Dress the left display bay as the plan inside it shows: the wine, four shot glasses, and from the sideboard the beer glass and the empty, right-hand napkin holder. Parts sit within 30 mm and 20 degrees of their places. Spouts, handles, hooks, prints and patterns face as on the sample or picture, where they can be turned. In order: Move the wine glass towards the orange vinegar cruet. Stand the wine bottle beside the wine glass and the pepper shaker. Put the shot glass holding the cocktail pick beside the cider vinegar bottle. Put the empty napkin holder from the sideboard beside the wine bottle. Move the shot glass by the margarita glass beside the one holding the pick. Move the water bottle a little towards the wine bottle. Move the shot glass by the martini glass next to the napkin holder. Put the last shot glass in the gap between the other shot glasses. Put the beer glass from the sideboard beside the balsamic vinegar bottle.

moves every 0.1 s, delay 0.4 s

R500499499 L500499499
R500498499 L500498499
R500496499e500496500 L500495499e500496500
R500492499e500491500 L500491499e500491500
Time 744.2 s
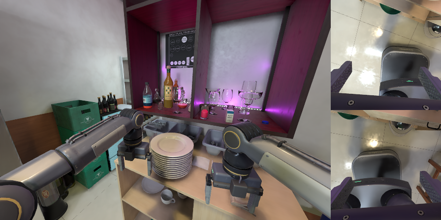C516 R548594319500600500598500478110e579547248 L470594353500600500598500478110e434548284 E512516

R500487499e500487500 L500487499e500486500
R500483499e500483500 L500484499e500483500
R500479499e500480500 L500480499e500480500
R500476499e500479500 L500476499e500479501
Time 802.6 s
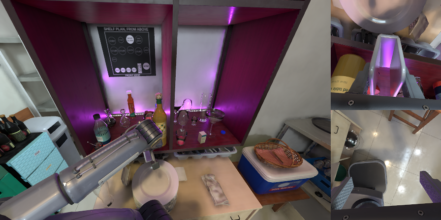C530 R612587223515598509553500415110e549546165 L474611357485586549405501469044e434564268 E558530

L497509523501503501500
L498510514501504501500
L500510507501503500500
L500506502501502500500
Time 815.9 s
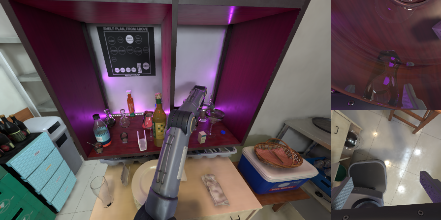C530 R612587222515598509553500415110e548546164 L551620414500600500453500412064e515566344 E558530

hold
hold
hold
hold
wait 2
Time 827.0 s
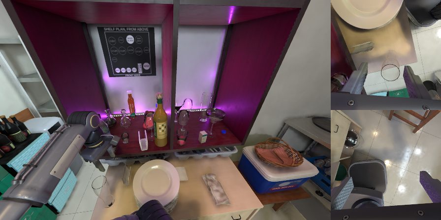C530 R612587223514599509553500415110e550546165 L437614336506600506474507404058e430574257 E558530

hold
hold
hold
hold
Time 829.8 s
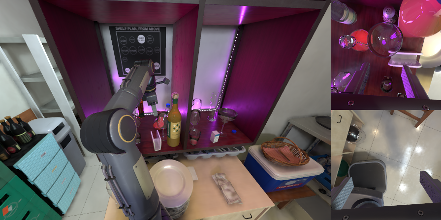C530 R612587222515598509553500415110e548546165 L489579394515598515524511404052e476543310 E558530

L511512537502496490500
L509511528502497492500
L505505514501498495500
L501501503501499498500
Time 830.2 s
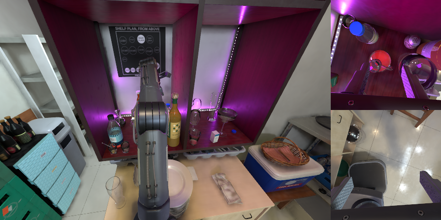C530 R612587222515598509553500415110e548546164 L496582416527594519535509407052e491551330 E558530

hold
hold
hold
hold
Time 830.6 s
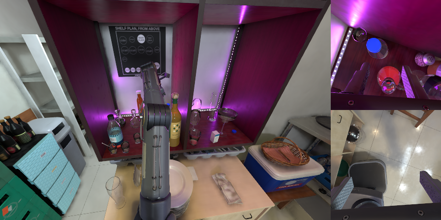C530 R612587222515598509553500415110e548546164 L498584422532592521538508408052e492555337 E558530

L500498498
hold
L499498498
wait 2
L500499498
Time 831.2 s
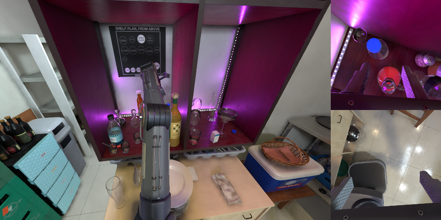C530 R612587222515598509553500415110e548546165 L498584422532592521538508408052e492555337 E558530

L501502501500500499500
L503506507500499497500
L506512514500499495500
L509515517500498493500
L510516517500498493500
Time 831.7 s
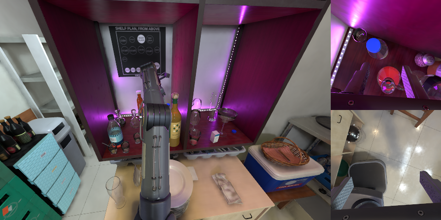C530 R612587222515598509553500415110e548546165 L498584422533592521538508408052e492555337 E558530

L510515514500498493500
L509513510500498493500
L509510507500498494500
L507507504500498496500
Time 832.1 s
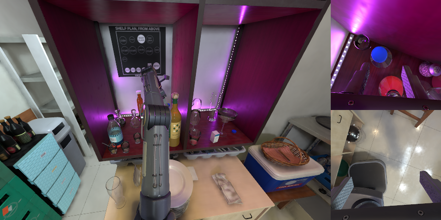C530 R612587222515598509553500415110e548546164 L502592430541588522541503409052e492560342 E558530

hold
hold
hold
hold
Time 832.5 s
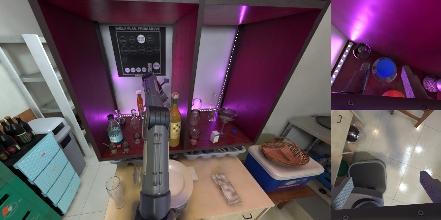C530 R612587222515598509553500415110e548546164 L506596433547585523544500410052e492562345 E558530

L499499499500500500473
hold
hold
hold
hold
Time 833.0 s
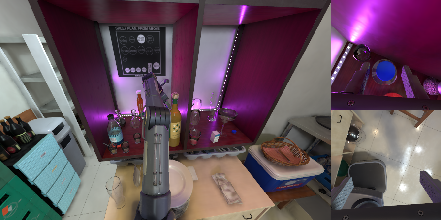C530 R612587222515598509553500415110e548546165 L506596433547585523544500410052e492562345 E558530

hold
hold
hold
hold
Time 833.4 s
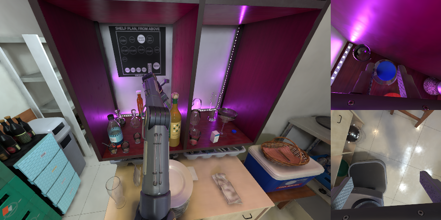C530 R612587222515598509553500415110e548546165 L506596433547585523544500410028e492562345 E558530

hold
L500491498
L500483497501501499500
L500481493
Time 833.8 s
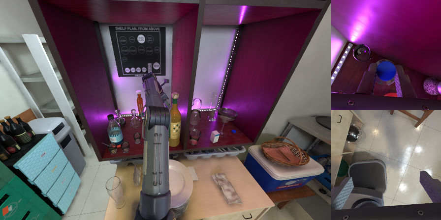C530 R612587222515598509553500415110e548546165 L506596433547585523544500410028e492562345 E558530

L501485488
L504490482500500500500
L505495478
L505500478
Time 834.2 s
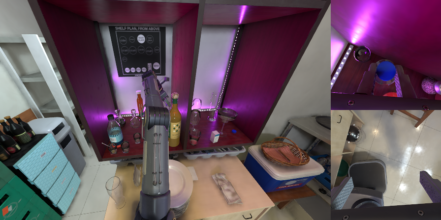C530 R612587222515599509553500415110e548546164 L506591432548585523543500410028e491562345 E558530

L504504483
L502509491
L500512496
L500508498
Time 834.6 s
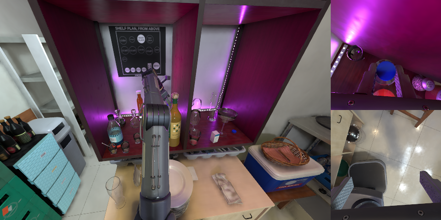C530 R612587222515599509553500415110e548546165 L508590424548585523543500410028e492554335 E558530

hold
hold
hold
L499500498
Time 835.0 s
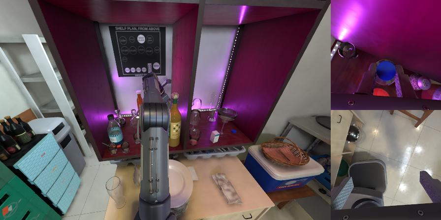C530 R612587222515599509553500415110e548546164 L509594423548585523543500410028e491552332 E558530

L499502499
L499503499
L500504499
L500504498
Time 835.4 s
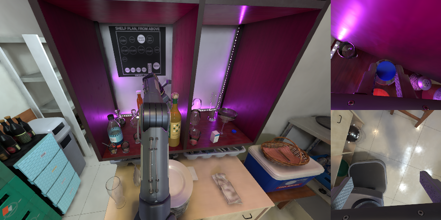C530 R612587222515598509553500415110e548546165 L509594423548585523543500410028e491552332 E558530

L499504498
L499498499
hold
L500499499
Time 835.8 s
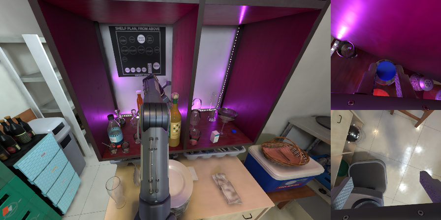C530 R612587222515598509553500415110e548546165 L509596423548585523543500410028e491552332 E558530

hold
hold
hold
L500499498500500500527
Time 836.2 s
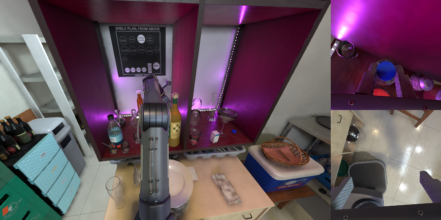C530 R612587222515598509553500415110e548546164 L509596423548585523543500410028e491552332 E558530

hold
hold
L499499499
hold
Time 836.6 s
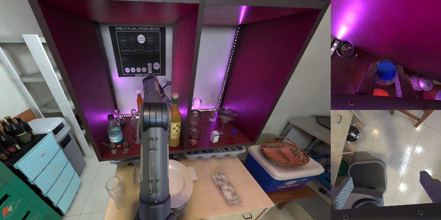C530 R612587222515598509553500415110e548546165 L509596423548585523543500410028e491552332 E558530

hold
hold
hold
L497490498501501500500
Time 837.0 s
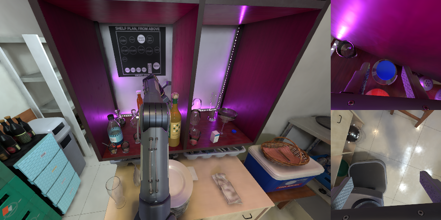C530 R612587222515598509553500415110e548546165 L509596423548585523543500410055e491552332 E558530

L495481497501502501500
L493477499501502501500
L492478504501501501500
L489483511502501501500
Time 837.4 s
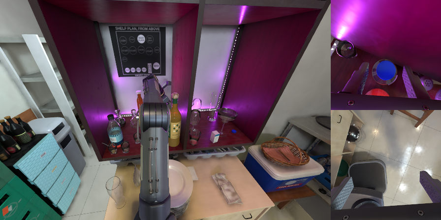C530 R612587222515599509553500415110e548546165 L508593423548585523542501409055e491552332 E558530

L487489516502502501500
L485498522502502498500
L482507527503501495500
L481518528504501491500
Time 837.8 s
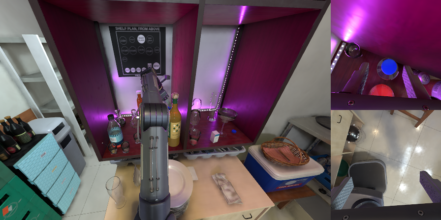C530 R612587222515598509553500415110e548546165 L504585426547585523540503408055e490555337 E558530

L483525526505500489500
L490531523506500487500
L497534518506500487500
L503529513504500489500
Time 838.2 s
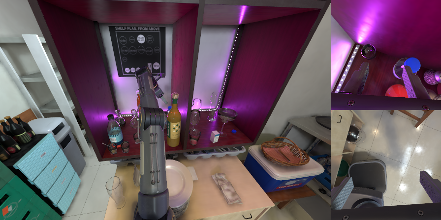C530 R612587222515598509553500415110e548546164 L497590437554580526538504408055e484568349 E558530

L506523509503500492500
L505512504502500496500
hold
hold
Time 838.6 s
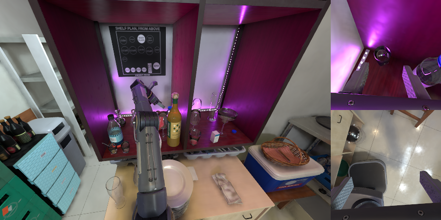C530 R612587222515598509553500415110e548546165 L496603445566568530539503408055e480573353 E558530

L500498498
L501500499500500499500
L505504504501500497500
L508509508502500495500
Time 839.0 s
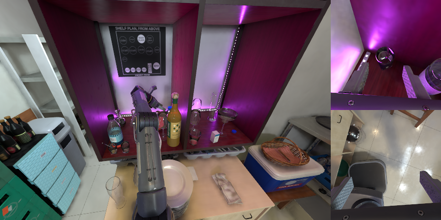C530 R612587222515598509553500415110e548546164 L497606446569565531539503408055e480573353 E558530

L507511506503500494500
L504509501503499494500
L508510499502499494500
L513513500501501495500
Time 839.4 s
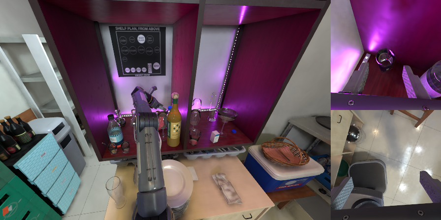C530 R612587222515598509553500415110e548546165 L500608448572562532539503408055e480575355 E558530

L516514503500502496500
L516511505500501497500
L514508504500501497500e507508506
L511506503
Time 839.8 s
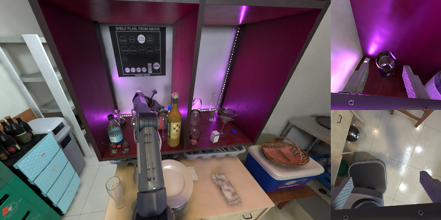C530 R612587222515598509553500415110e548546165 L503614449577555534539502408055e480575355 E558530

L506503501
L502500499500500499500
hold
L499498498500500500500
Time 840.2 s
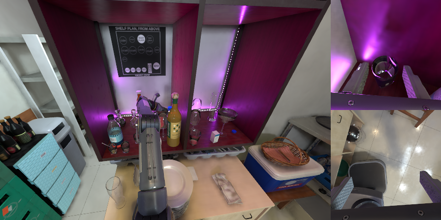C530 R612587222515598509553500415110e548546164 L509619452579552532538500407055e482579357 E558530

L499498498500500500479
hold
hold
hold
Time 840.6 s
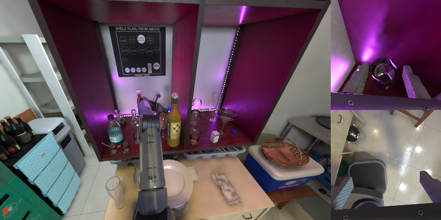C530 R612587222515598509553500415110e548546164 L510619452580551532538500407055e483579357 E558530

L500499499
hold
hold
hold
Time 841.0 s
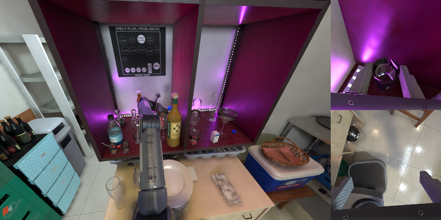C530 R612587222515598509553500415110e548546164 L510619452580551532537500407043e482579357 E558530

L500492499
L499486498501500501500
L497482497
L493483496
L489485495
L486483493500499500500
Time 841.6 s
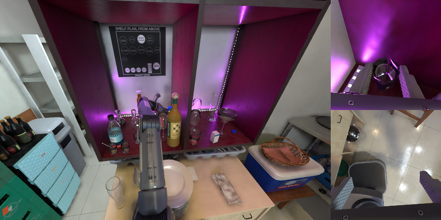C530 R612587222515598509553500415110e548546164 L510617452580551532538500407043e482579357 E558530

L482477488500497500500
L478470485500496500500
L480468483500496500500
L486469483500495500500
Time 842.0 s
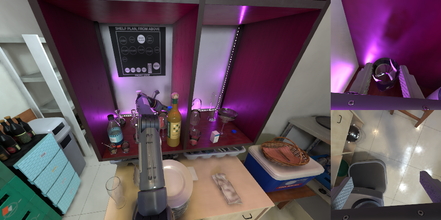C530 R612587222515599509553500415110e548546164 L506610450579552533538500408043e481577356 E558530

L492469482500495500500
L495469481500495500500
L493466475500494500500
L490463468500492500500
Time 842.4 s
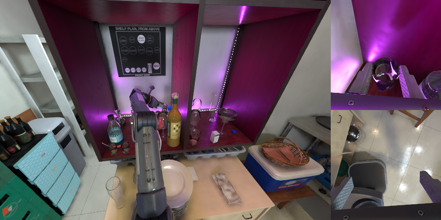C530 R612587222515598509553500415110e548546164 L498598444577552538544500410043e479567348 E558530

L484466462500491500500
L478474457500491500500
L474485455500492500500
L473493453500492500500
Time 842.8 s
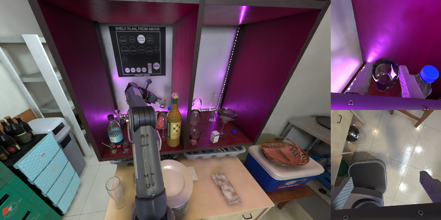C530 R612587222515599509553500415110e548546164 L495583434572552546553500415043e479554334 E558530

L475503452500491500500
L477510450500491500500
L481516451500492500500
L483520452499491500500
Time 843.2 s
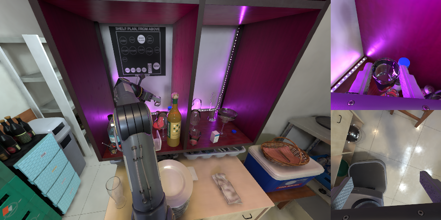C530 R612587222515598509553500415110e548546165 L486576418567551554563500422043e476544312 E558530

L484523453499491500500
L485526454499491501500
L488530456500491501500
L493534461500491500500
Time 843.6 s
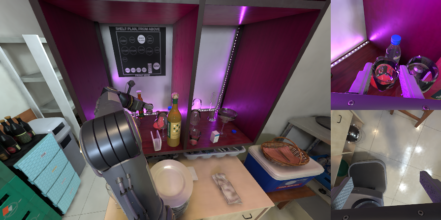C530 R612587222515598509553500415110e548546165 L476581398559551563573500431043e474540288 E558530

L500539471499492500500
L507542481499493500500
L509537491499495500500
L507532496500496500500
